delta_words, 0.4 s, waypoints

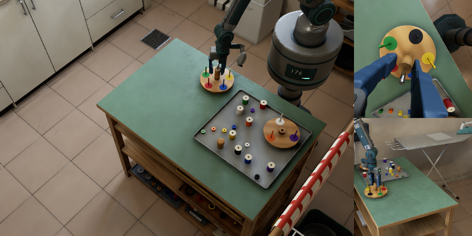R 166 1432 1300, 0 100 -1, 100 0 -9, 38. Base. Camera 2331, -3 81 58, 100 4 0

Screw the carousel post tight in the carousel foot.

R left 6 away 13 ccw 53 B500500500
